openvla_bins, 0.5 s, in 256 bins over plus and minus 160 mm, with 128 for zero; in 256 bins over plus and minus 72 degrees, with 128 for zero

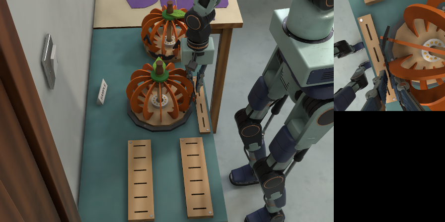R 89 -82 1346, 0 64 77, -100 3 -3, 12. Base. Camera 1848, 1 -65 -76

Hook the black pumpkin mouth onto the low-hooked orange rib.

132 67 56 128 128 128 22 128 128 128
